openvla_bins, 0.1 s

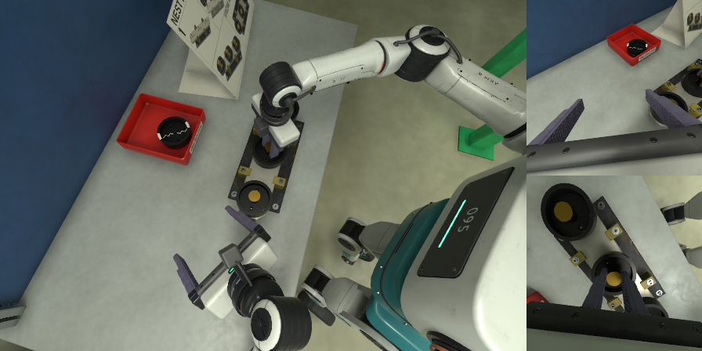R 19 -76 713, -4 33 94, 49 83 -27, 29. L -116 124 543, -54 -25 81, 70 -66 26, 128. Base. Camera 725, 5 -33 -94

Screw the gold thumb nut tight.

128 128 128 126 143 172 37 128 128 128 128 128 128 255 128 128 128
